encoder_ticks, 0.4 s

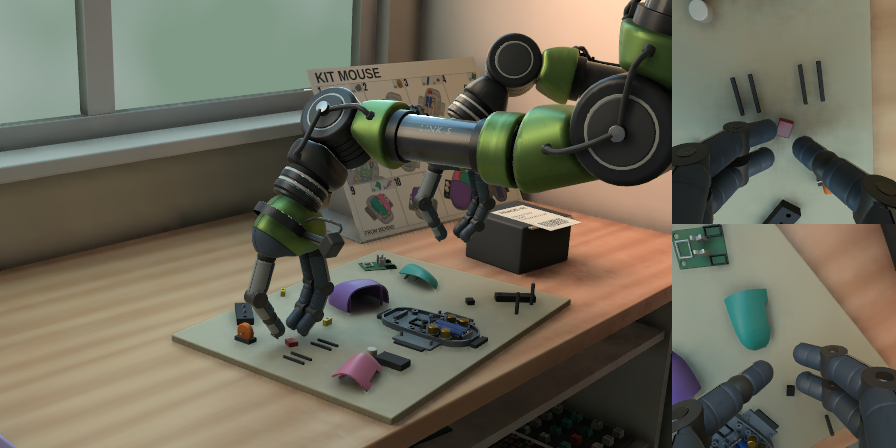R joints -25 0 99 19 -63 149, 467 -1 93, 0 0 -100, -60 -80 0, 15, tips 0 -16 145, 12 15 147, -12 15 146. L joints 1 5 83 -39 -78 -102, 510 297 36, 0 0 -100, 27 96 0, 11, tips 0 15 146, 12 -14 147, -12 -14 147. Torso joints 698. Base. Camera -137 1069 457, 58 -77 -29, -79 -61 3
1758,2043,3172,2270,1332,3738,15,0,-16,145,12,15,147,-12,15,146,2061,2102,2998,1605,1161,887,11,0,15,146,12,-14,147,-12,-14,147,698,0,0,2048

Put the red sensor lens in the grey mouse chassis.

1758,2042,3173,2270,1332,3738,15,0,-16,145,12,15,146,-12,16,146,2061,2103,2984,1603,1171,897,10,0,12,146,12,-11,147,-12,-11,147,698,0,0,2048
